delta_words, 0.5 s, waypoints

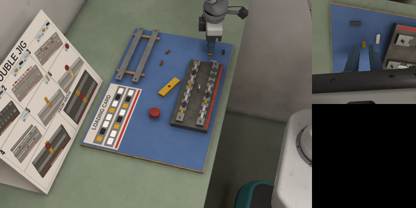R 152 939 1007, -1 100 0, -3 0 -100, 18. Camera 991, -2 77 63, 100 3 0

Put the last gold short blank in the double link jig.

R right 1 down 26 cw 1
